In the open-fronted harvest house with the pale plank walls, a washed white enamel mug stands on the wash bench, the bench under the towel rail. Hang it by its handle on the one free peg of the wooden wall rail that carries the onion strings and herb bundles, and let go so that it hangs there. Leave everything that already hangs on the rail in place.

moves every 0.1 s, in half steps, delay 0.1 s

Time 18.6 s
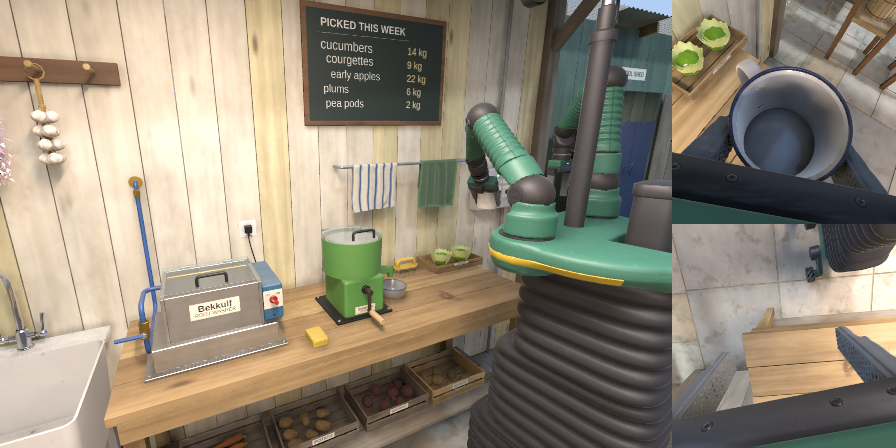C514 R728565600500600499416500446110e711462532 L668575623545577546571500430081e614488525

hold
hold
B499502498
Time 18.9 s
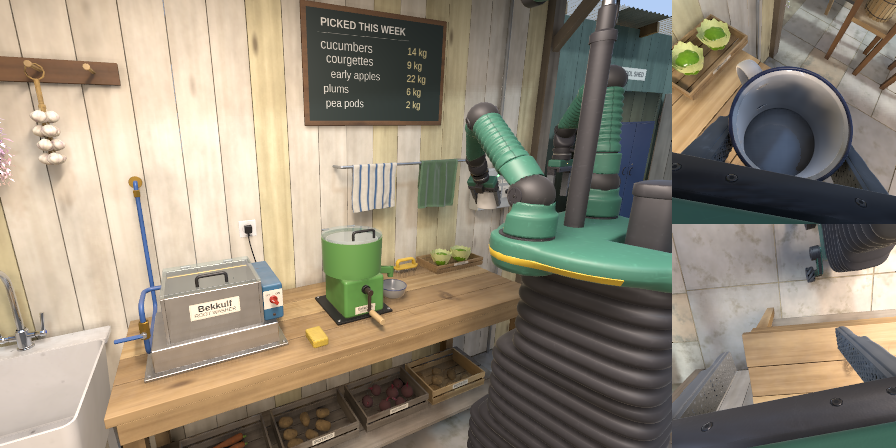C514 R728565600500600499416500446110e711462532 L668575623545577546571500430081e614487525

B498506495
B496511492
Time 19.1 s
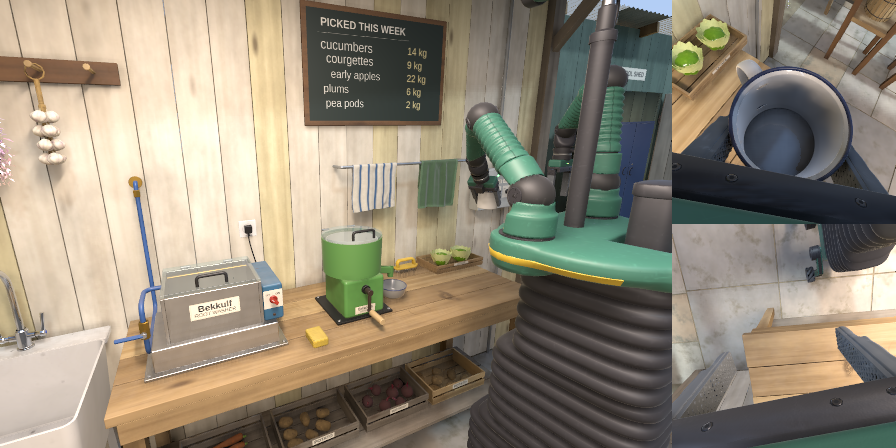C514 R729565600500600499416500446110e711462532 L669575623545577546571500429081e614487525

B495515490
B493518487
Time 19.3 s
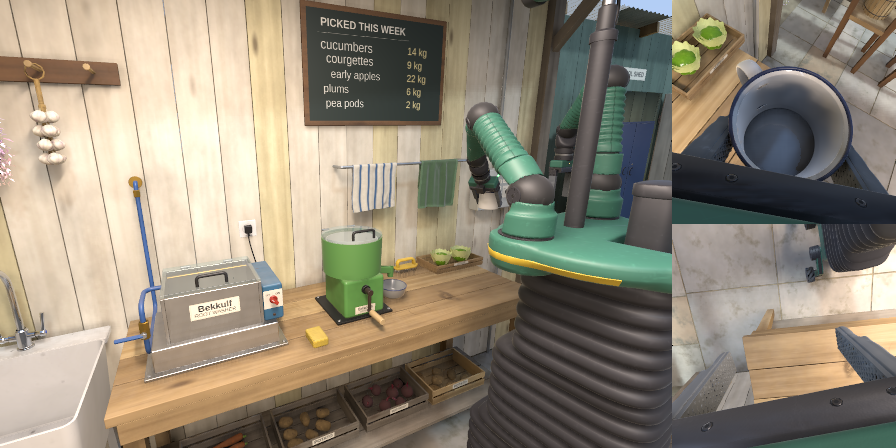C514 R729566597500600499415499447110e710461529 L669575622546577545570500428081e613487524

R492492489 B492522483
B491526480
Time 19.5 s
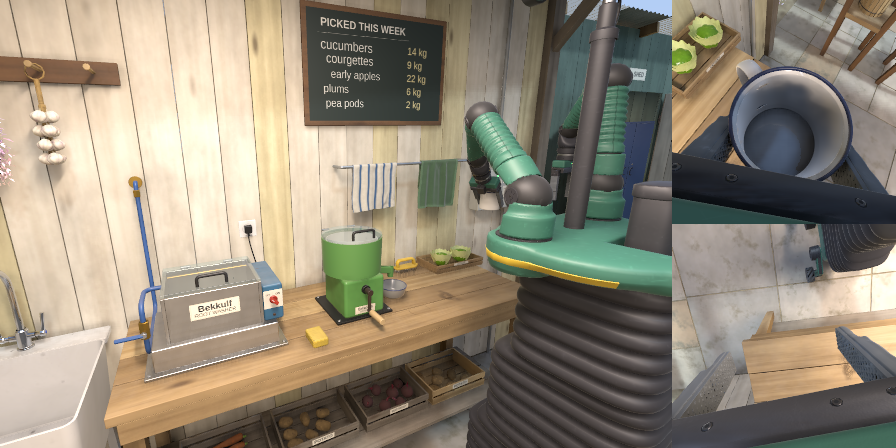C514 R728565592500600499414500449110e708461525 L669575617547577544568500427081e611487521

B490530478
B488533475
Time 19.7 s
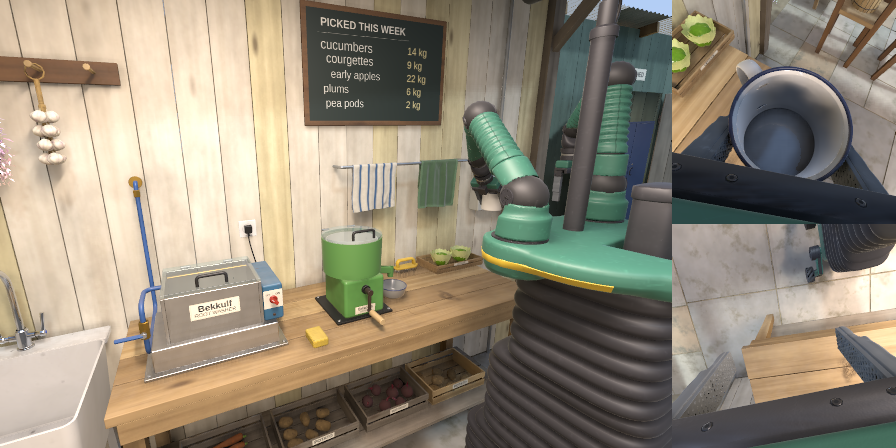C514 R727565583500600499412500453110e704461515 L669575611548577542565500424081e607487517

B487537472
B486540470
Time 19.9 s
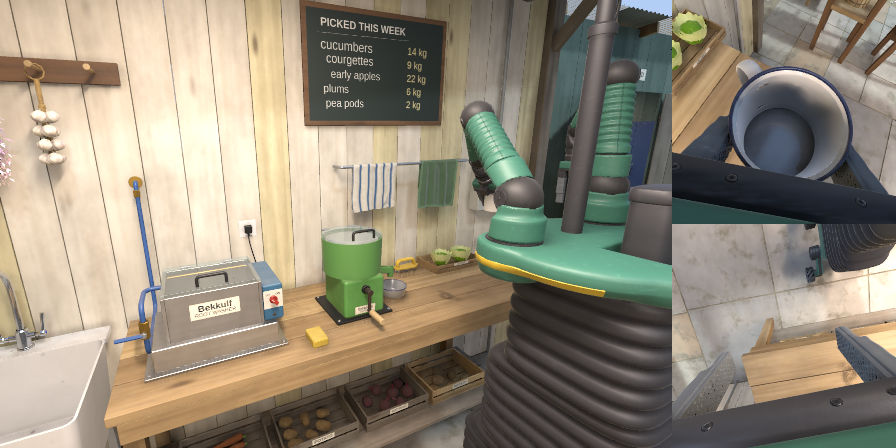C514 R727565576500600499410500456110e703461511 L670575606550577540563500422081e605487515

B485543467
B484547465
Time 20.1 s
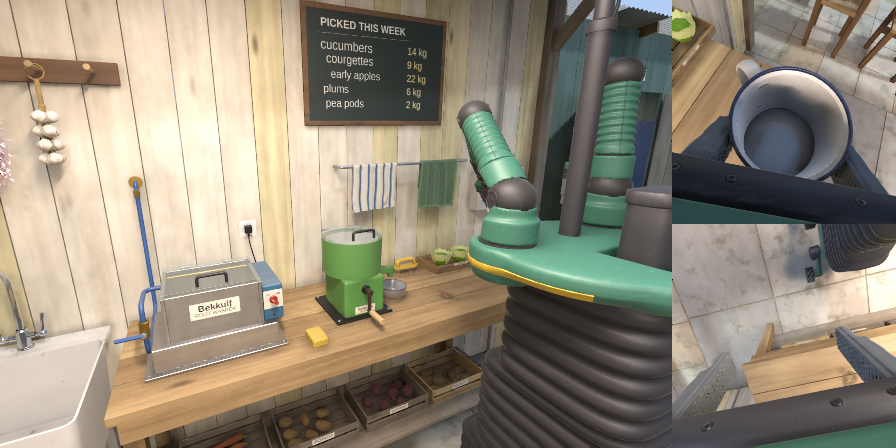C514 R725565566500600499408499460110e698461503 L670575598552577538559500419081e601487511

B484550463
B483553461
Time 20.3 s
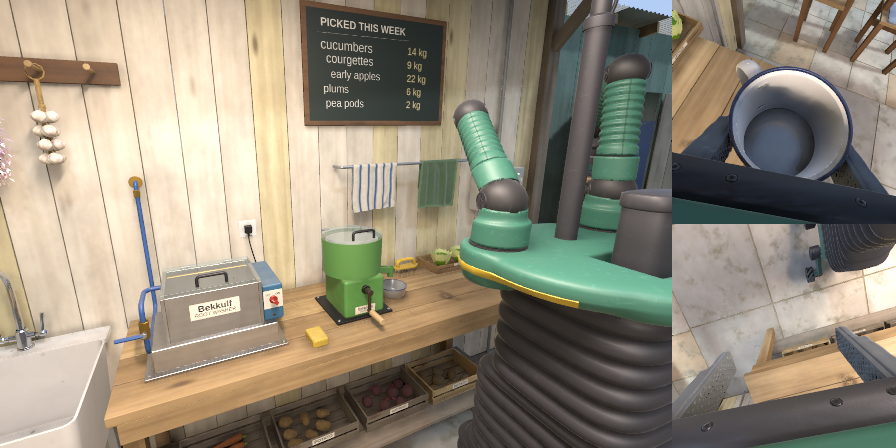C514 R723565551500600500406499467110e689461488 L670575587554577534553500415081e593487504

B482555459
B481558457
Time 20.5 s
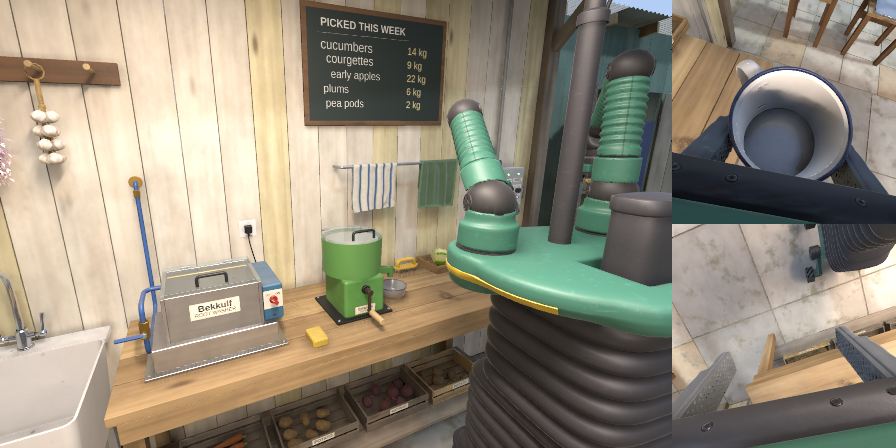C514 R720565541500600500404499471110e686461482 L668575580556577532549500413081e590487501

B480560455
B480562453
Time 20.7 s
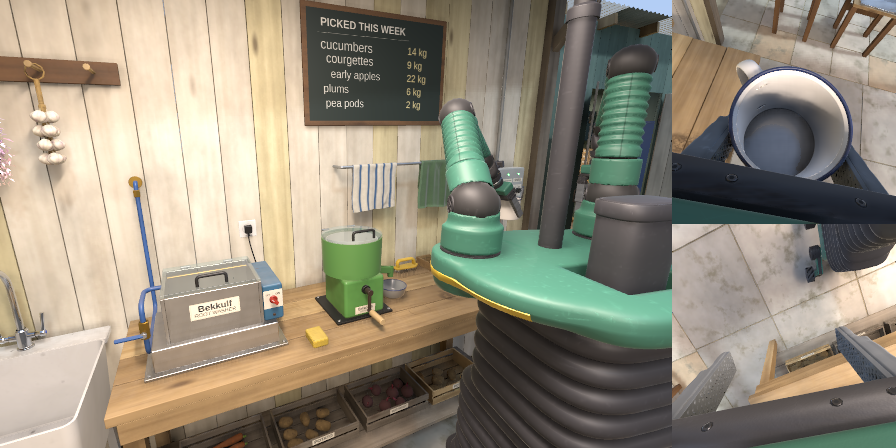C514 R715565527500600500403500478110e677461471 L666575569558577528543500410081e583487497

B479564452
B479565451
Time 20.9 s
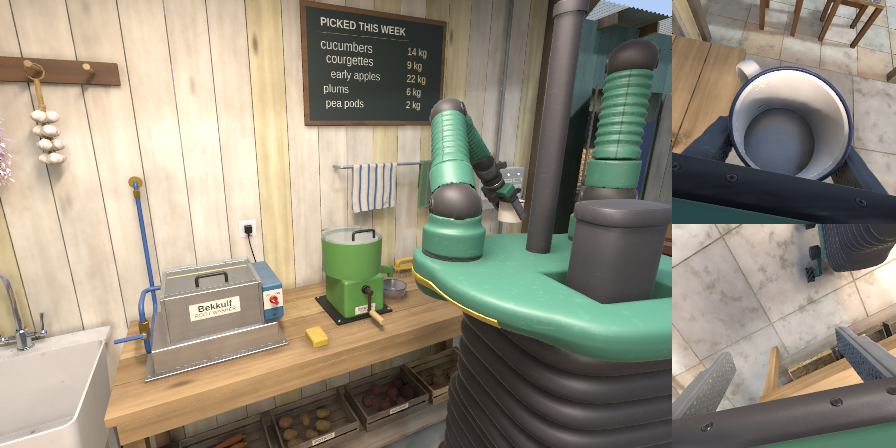C514 R709565512500600500401500485110e667461460 L664575558560577523536500407081e575487492

B478567450
B478568449
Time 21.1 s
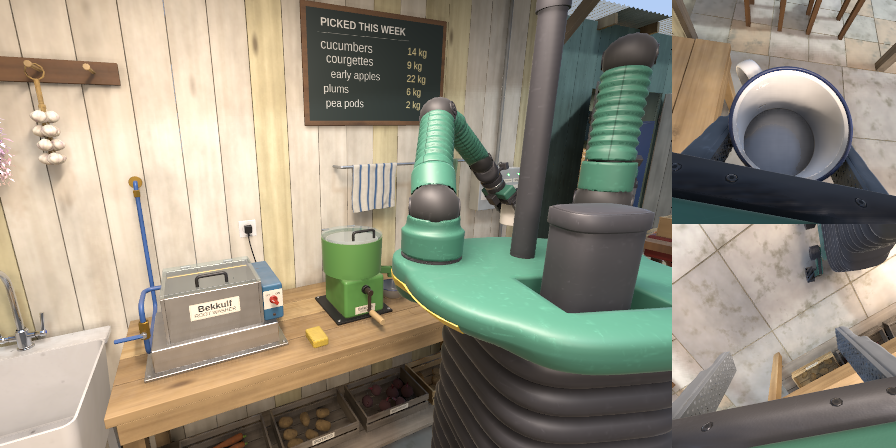C514 R702565498500600500400500493110e656461448 L660575546561577519529500404081e567487488

B478569449
B478569448
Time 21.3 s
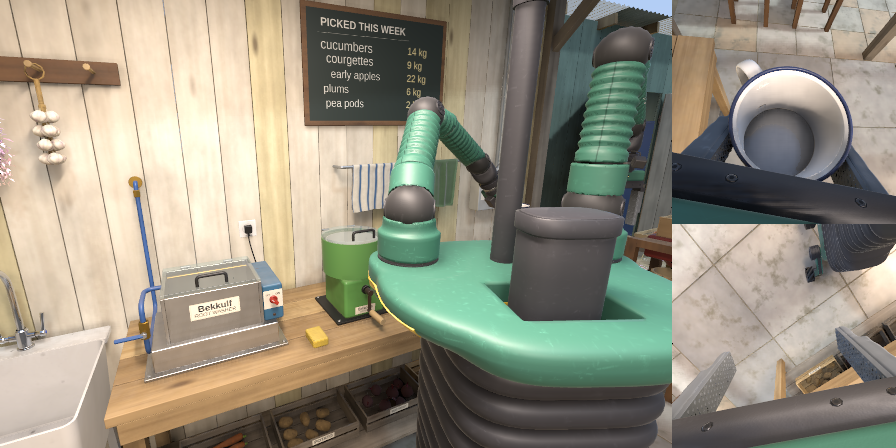C514 R690565479500600500400500503110e637461432 L654575532563577513519500402081e553487482

B478570448
B478571448
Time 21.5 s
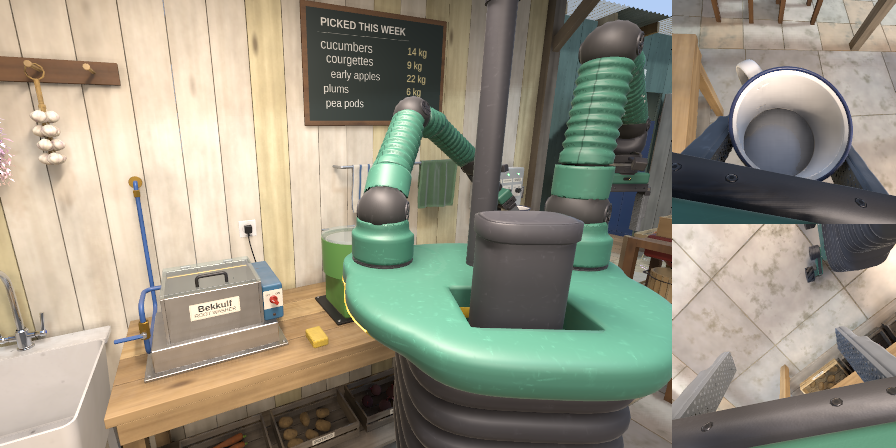C514 R679565465500600500401500511110e623461423 L647575521564577508511500401081e543487479

B477571448
B477570448
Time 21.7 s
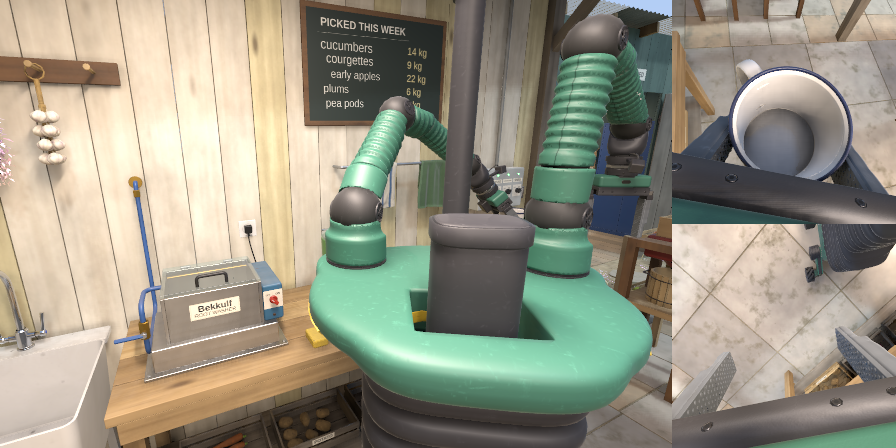C514 R671565456499600500401500517110e615461419 L642575513564577504505500400081e538487478

B478569448
B478568448
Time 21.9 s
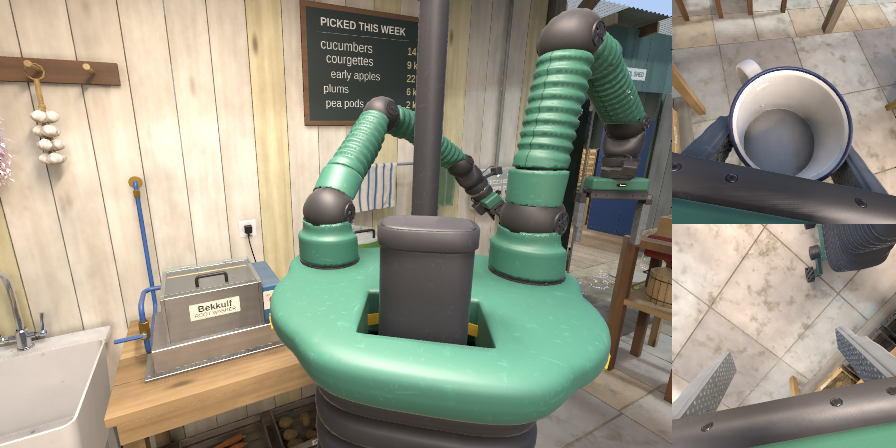C514 R658565443500600500403500525110e600461411 L634575503564577498497500400081e527487477

B478568449
B479567450
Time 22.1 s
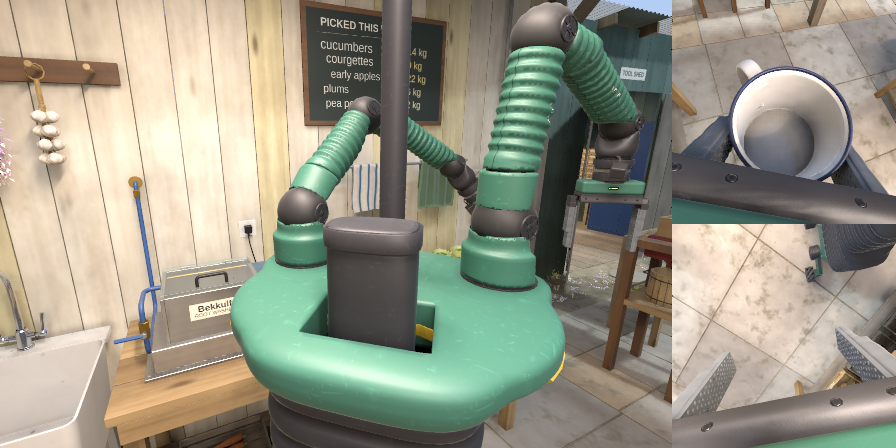C514 R645565432500600500405500532110e585462405 L626574493564577493489500401081e518487476

B479565452
B480563453
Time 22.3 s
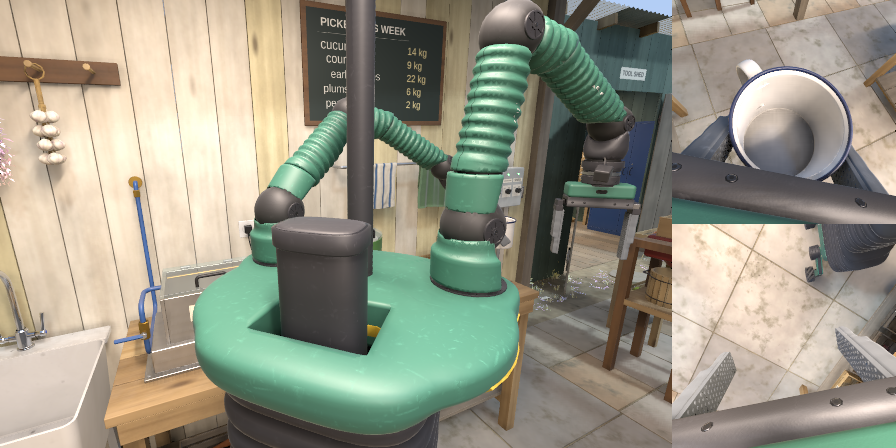C514 R632565423500600500408500540110e569462400 L617575485563577488481500402081e508487476

B480561454
B481559455
